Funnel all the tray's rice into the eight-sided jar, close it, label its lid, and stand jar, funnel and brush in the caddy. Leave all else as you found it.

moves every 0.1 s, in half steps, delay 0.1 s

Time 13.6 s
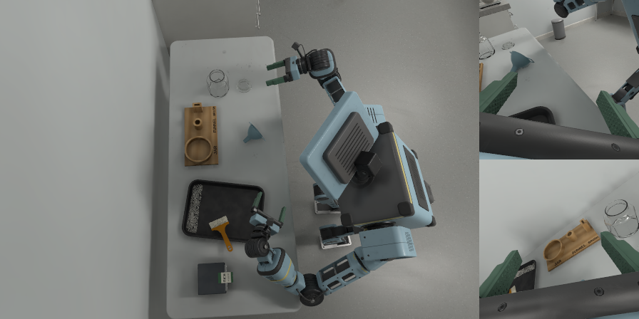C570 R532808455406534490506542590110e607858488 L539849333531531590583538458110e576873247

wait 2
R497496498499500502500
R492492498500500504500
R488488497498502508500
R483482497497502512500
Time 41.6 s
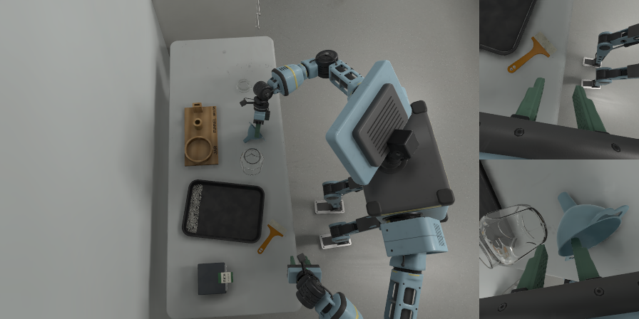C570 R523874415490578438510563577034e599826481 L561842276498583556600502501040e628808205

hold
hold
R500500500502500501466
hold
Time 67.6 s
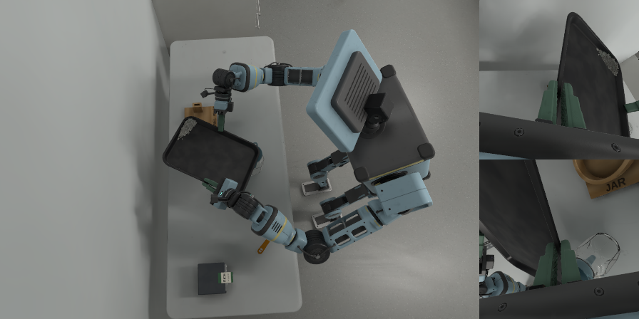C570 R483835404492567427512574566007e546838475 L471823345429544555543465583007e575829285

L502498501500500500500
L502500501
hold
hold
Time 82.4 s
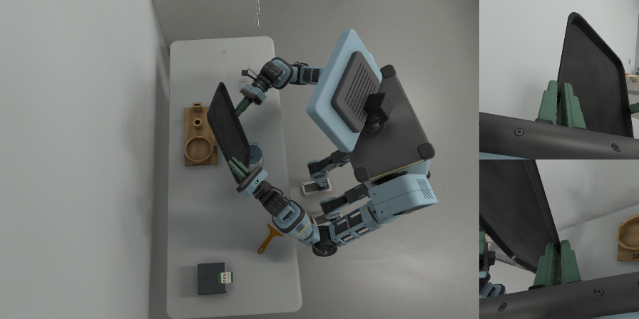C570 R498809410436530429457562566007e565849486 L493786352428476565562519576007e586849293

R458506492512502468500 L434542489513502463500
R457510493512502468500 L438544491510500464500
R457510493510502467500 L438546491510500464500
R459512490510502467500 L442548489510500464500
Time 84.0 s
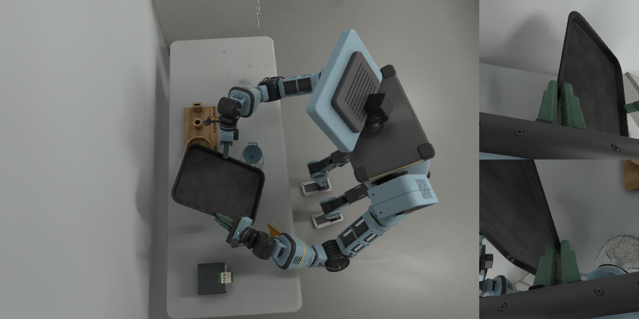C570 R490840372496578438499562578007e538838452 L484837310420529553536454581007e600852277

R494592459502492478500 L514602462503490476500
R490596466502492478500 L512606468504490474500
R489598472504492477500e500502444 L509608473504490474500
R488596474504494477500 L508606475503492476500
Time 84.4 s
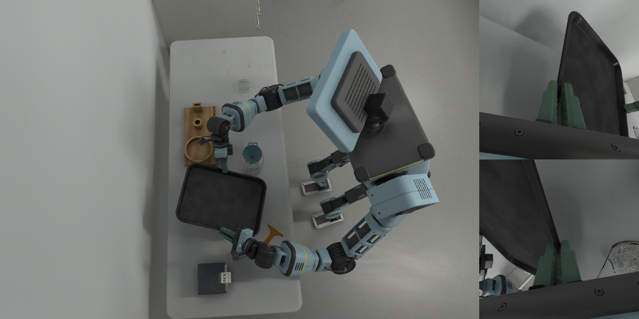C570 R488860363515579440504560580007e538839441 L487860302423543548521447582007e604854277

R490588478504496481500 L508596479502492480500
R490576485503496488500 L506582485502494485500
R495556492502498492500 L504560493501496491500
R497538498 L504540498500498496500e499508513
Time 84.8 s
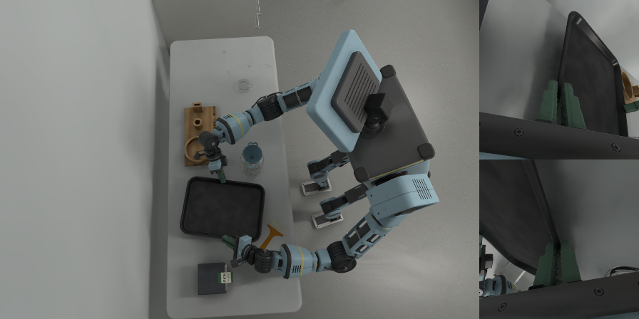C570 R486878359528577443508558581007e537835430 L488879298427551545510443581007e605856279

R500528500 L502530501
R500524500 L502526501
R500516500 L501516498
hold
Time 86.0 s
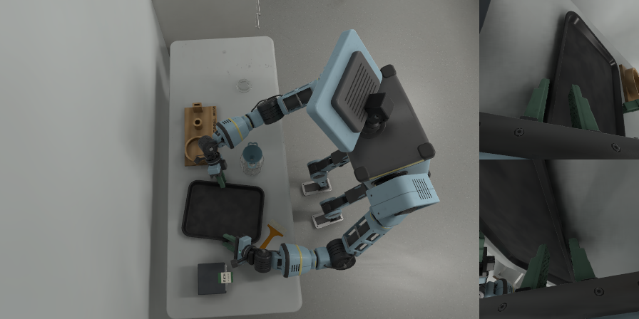C570 R486883358528577443509557582028e537835428 L488884299427553544509443582028e605857281

R496490507 L510492494
R493478517 L522482487
R490460524498496503500 L540466475500502500500
R493450528497492505500 L554448467498504499500
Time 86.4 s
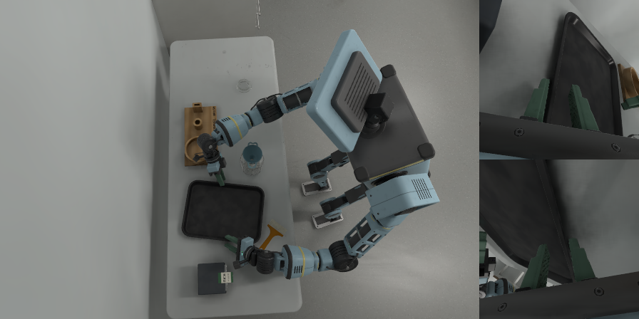C570 R484878361528577443507557582028e536834431 L493880296428553545509443582028e610857277

R504448521496484511500 L559432463494506499500
R520456510496476519500 L559424463491510499500
R528462503495474520500 L565426462489512498500
R528460503495474520503e507514523 L569430457489512498500e546470450
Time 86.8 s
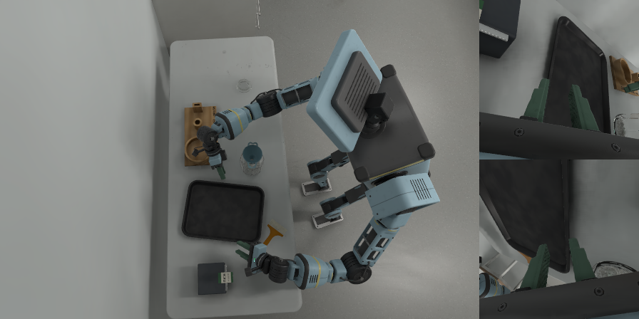C570 R487868364527579445487560579028e536836438 L507864287431556545514448585028e620852265

R528462507495474520500e507512520 L573438455489512498500
R526464511494472522500 L578444451489512498500
R529466515495472520500 L581448450489512498500
R529468517495474520500 L582452448489512498500
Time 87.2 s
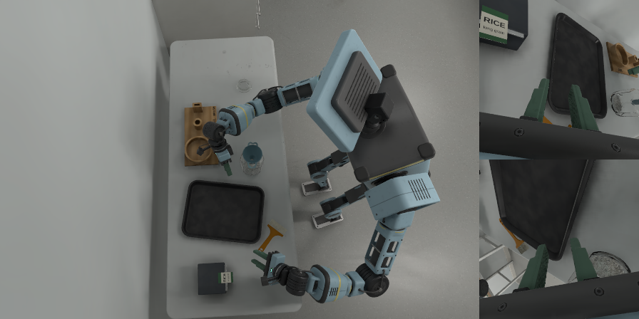C570 R494860367524581447461558572031e537838443 L524852277435561546520456587028e632844255

R529468522495474520500 L580452447489512498500
R528468524495474520503 L579452449492510498500e560458470
R527470525495472520500 L575452452492510498500e554462479
R527472530495472520500 L568456456491510499500
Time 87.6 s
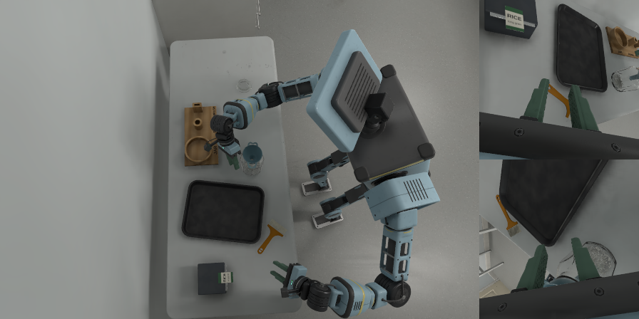C570 R500853372521583449439552560034e538838451 L542841265440565546527462588028e646834248

R523472532495474520500e502492543 L549466469494508499500
R522476534495474520500e499486553 L530480481497504498500
R518476536495474520500e501484549 L513490489498502499500
R517476538495472520500
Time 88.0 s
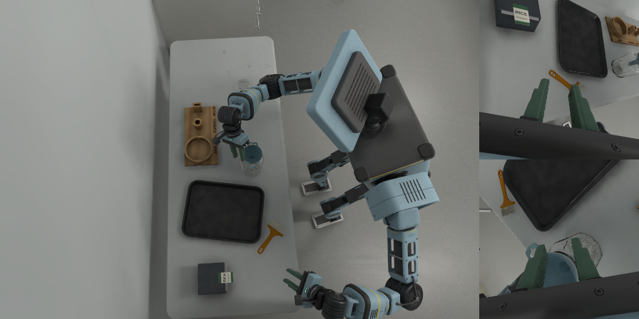C570 R505847380517585449420542544034e539836462 L549836261442567546530465589028e651830246

R513476540495472520500
R509478540495474520500
R501478538494476518500
R497480533495478516500
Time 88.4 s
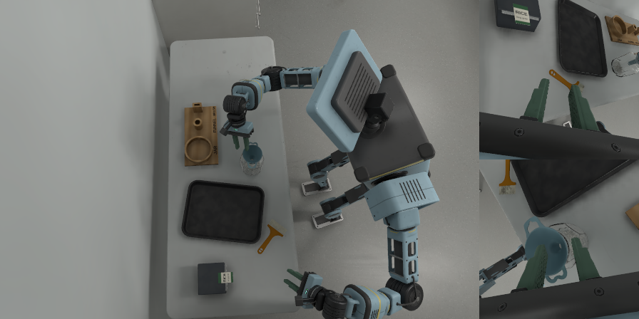C570 R507842388513585449408529525034e541834470 L549836260442567546530465589028e650830246

R497486524497484512500
R498492515499492506500
R498498508499496502500
R499500502
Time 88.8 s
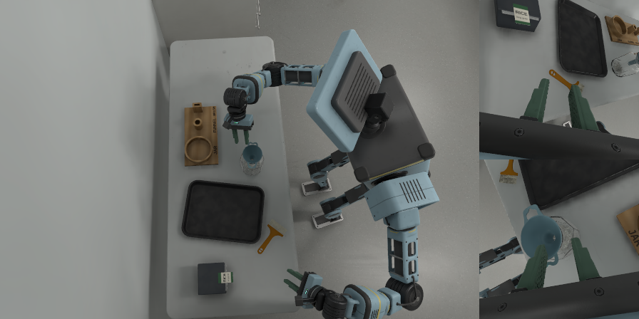C570 R507840392512585449404524516034e541833473 L549836260442567546530465589028e650830246

hold
hold
R502508497
R502518492501502498500
R502534485502504497500
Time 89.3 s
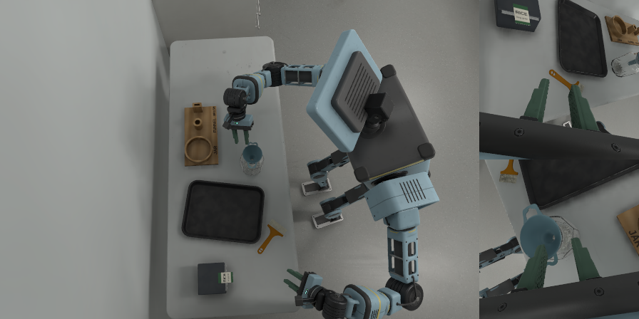C570 R507842392513585449404524517034e542833473 L549836260442567546530465589028e650830246

R503546479502504497500
R504548477502502497500
R506544478
R506532482
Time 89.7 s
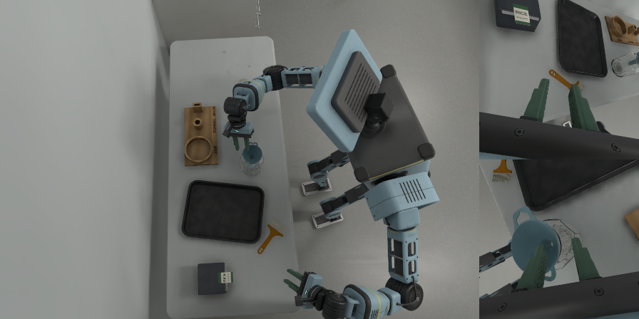C570 R508852387514585450405527519034e543838470 L549836260442567546530465589028e650830246

R504520489
R501510494
R501504498
R500500500
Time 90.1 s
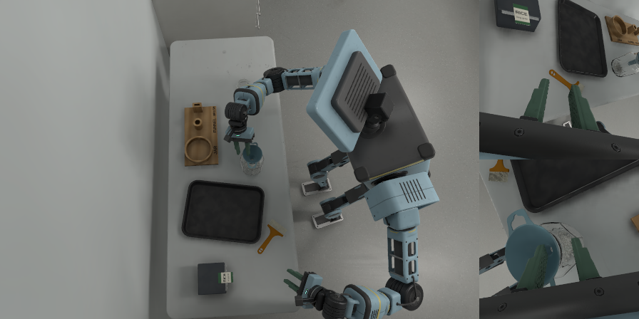C570 R508855385514585450405526519034e544839469 L549836260442567546530465589028e650830246

R500500500500500500466
hold
hold
hold
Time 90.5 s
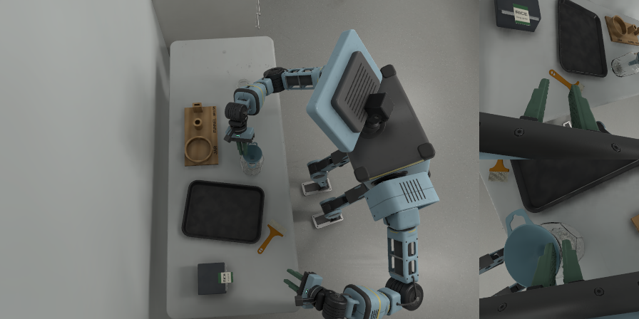C570 R508855385514585450405526519005e544839469 L549836260442567546530465589028e650830246

hold
hold
hold
hold
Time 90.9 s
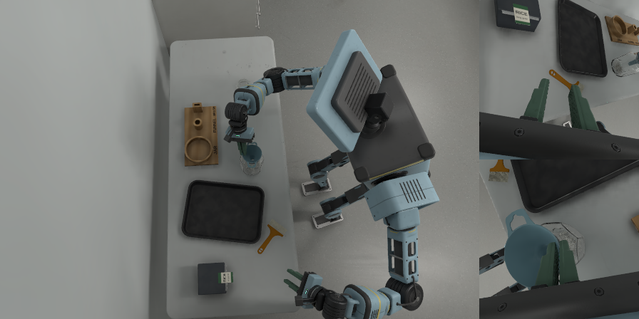C570 R508855385514585450405526519004e544839469 L549836260442567546530465589028e650830246

R499488502
R499474502
R498454499
R497440501
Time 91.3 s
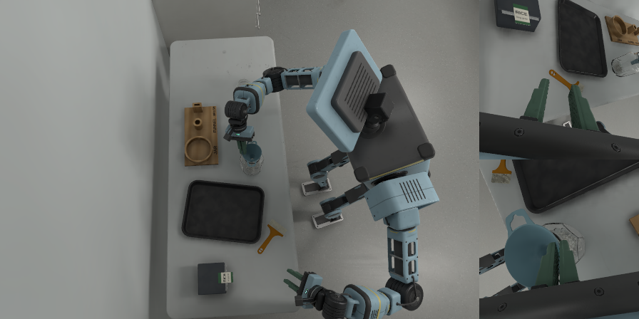C570 R508849385514585450405526519004e542836469 L549836260442567546530465589028e650830246

R494432510499498506500
R487432522496496514500
R478440541497494521500e496458542
R475454555497492528500e506462560
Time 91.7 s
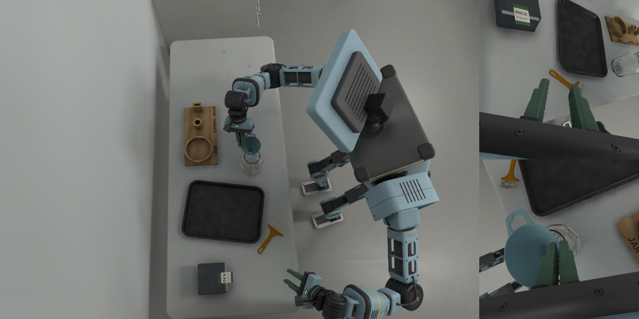C570 R505835390506586449403517516004e539829473 L549836260442567546530465589028e650830246

R479472567495490532500
R488490574495490532500
R496506577495492532500
R504522575495490532500
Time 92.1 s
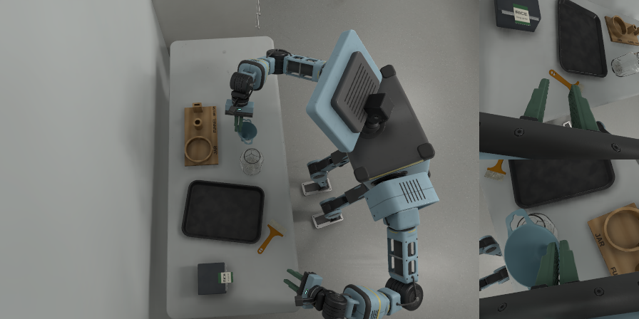C570 R502832406488583445401492509004e548826490 L549836260442567546530465589028e650830246

R512532570495490532500e583510580
R516538563496490530500e591506575
R518540552497492528500e587490568
R517536542497494524500
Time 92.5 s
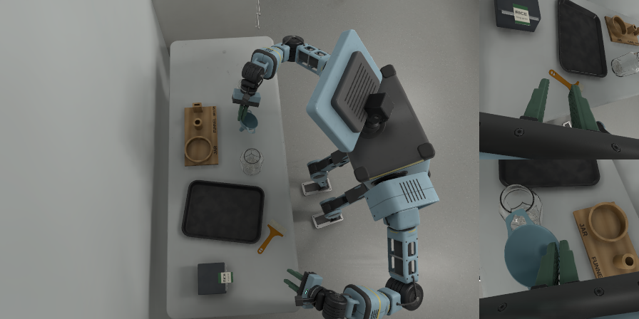C570 R505839420473576442405469503004e567826507 L549836260442567546530465589028e650830246

R515536537497494521500
R517536531497492521500
R520536526498492520500e566506525
R521538527498494520500e571548505
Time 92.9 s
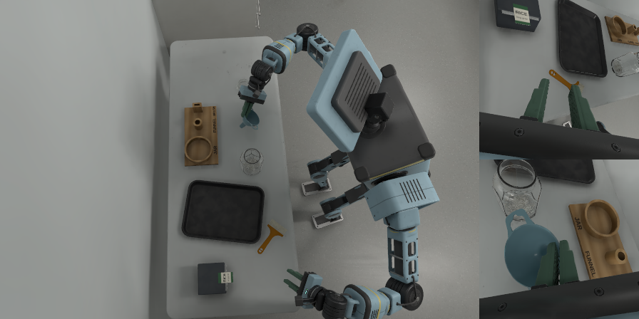C570 R509847427464570438412453499004e582823515 L549836260442567546530465589028e651830246

R525548529497494524500e594578491
R531558530496492530500e610576484
R536562529495490532500e616558481
R539564525496490530500
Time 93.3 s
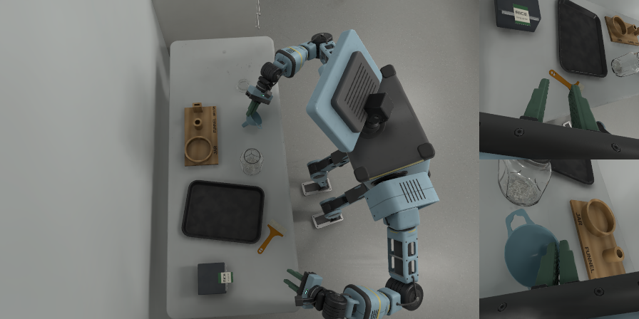C570 R515859434453559434424435496004e605838512 L549836260442567546530465589028e650830246

R534556518496492526500
R525550513497494521500
R515538506499496513500
R506528501
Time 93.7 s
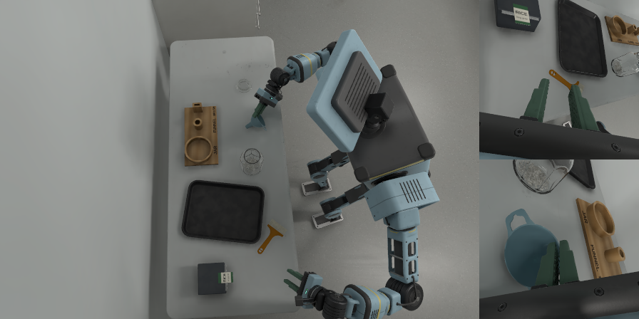C570 R521869437447549431436423495004e620842508 L549836260442567546530465589028e650830246

R501516498
hold
hold
R500500500500500500500
hold
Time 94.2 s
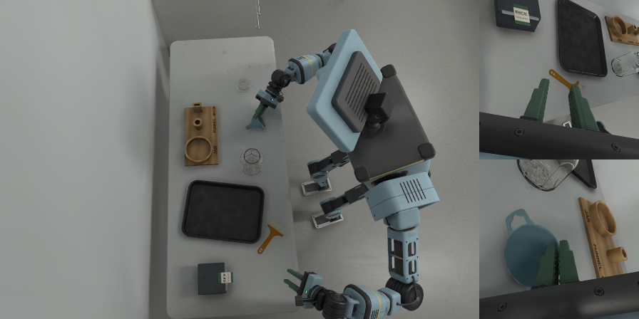C570 R521871437447549431437423495004e621843507 L549836260442567546530465589028e650830246

hold
hold
R500500500500500500522
hold
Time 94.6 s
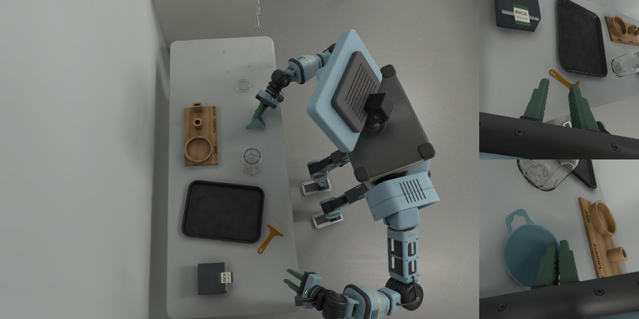C570 R521871437447549431437423495008e620843508 L549836260442567546530465589028e650830246

hold
hold
hold
hold
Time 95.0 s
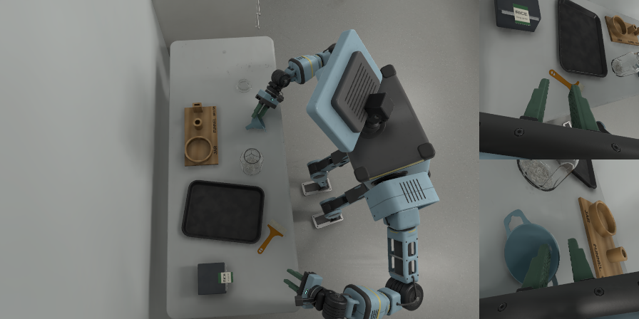C570 R521871437447549431437423495026e621843507 L549836260442567546530465589028e650830246

hold
hold
R507496509501500498500
R514490520500500496500
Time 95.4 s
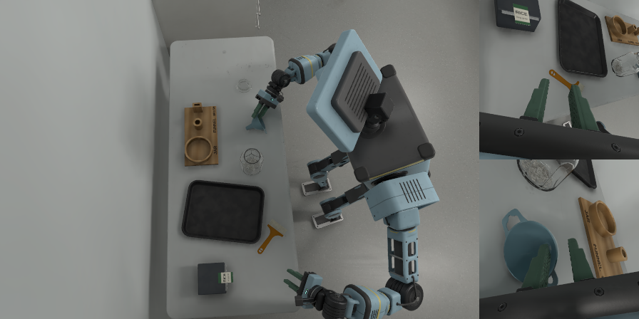C570 R522871438447549431436423494026e621842508 L549836260442567546530465589028e650830246

R516478535499504495500
R510470546498512492507
R490472541496520484500
R470478531493526480518
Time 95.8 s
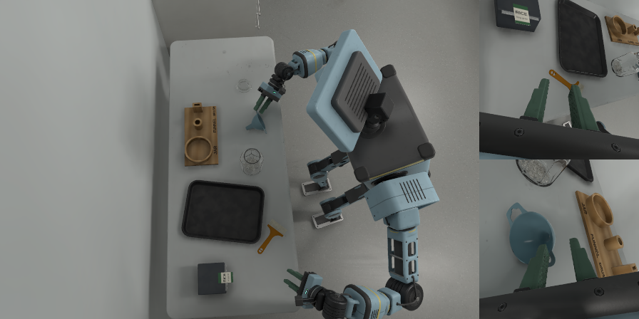C570 R523865447445552435430429502033e625838510 L549836260442567546530465589028e650830246

R463484531494528478500
R465488535494530478518
R470494538494530478500
R472498544493530480518
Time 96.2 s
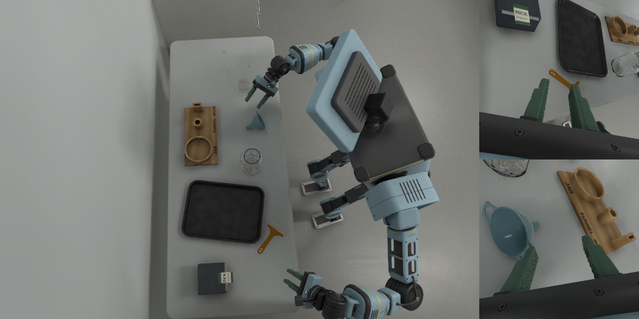C570 R516862454441559444421442522065e620837512 L549836260442567546530465589028e650830246

R475500546493530480500
R477502547493528477513
R480504549494528478500
R483508548494530478500
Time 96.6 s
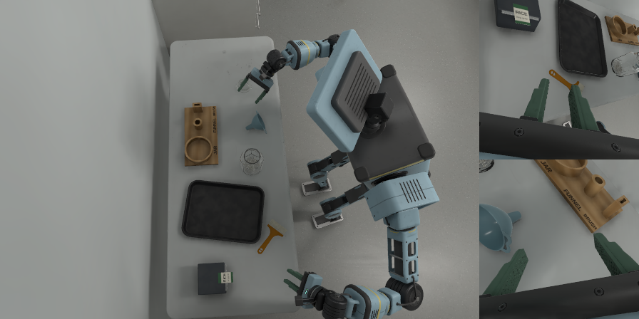C570 R510863465441566454420457542092e616835513 L549836260442567546530465589028e650830246

R488510548494530478500
R489510549493530480500
R493510551493528480500
R495512551494528478500
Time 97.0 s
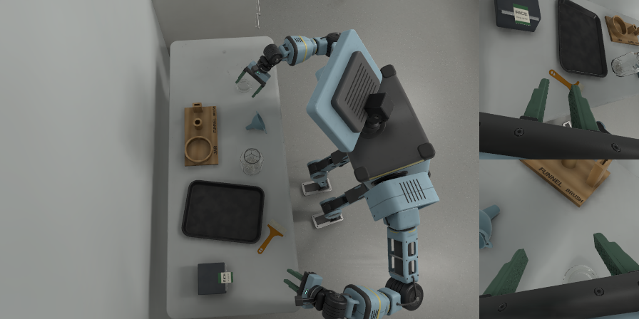C570 R508865476443573463426473561092e614834514 L549836260442567546530465589028e650830246

R498514550494530478500
R501516549494530478500
R506516548494528478500
R512516547494528478500
